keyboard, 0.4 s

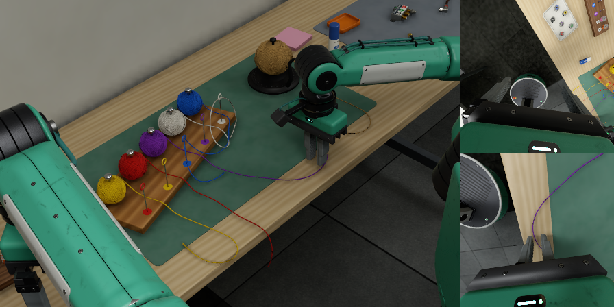R 123 929 1046, 1 100 0, -72 1 70, 17. L -247 653 534, 0 100 0, 1 0 100, 110. Camera 1763, -4 66 75, 100 5 0

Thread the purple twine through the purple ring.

R> d4 f4 s3 q3
